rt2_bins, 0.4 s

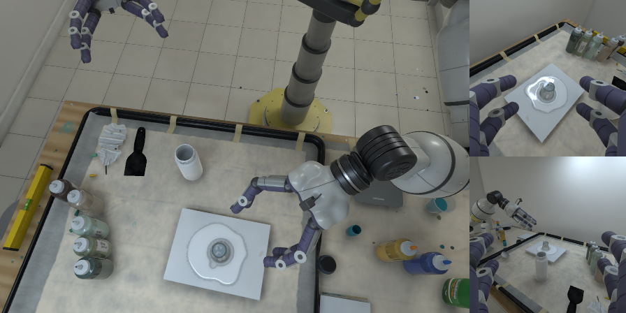R 694 -322 378, 45 89 -7, 89 -45 2, 202, tips 29 -117 235, 29 116 235, -29 116 235, -29 -116 235. L 862 305 258, 71 -34 -62, -33 -93 13, 120, tips 29 73 235, 29 -73 235, -29 -73 235, -29 72 235. Camera 984 334 991, -30 -25 -92, -62 78 -1

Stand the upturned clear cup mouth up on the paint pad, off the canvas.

0 128 128 128 128 128 128 0 128 128 128 128 128 128 128 128 128 128 128 128 182 93 94 153 160 143 103 128 128 128 128 128 128 128 128 128 128 128 128
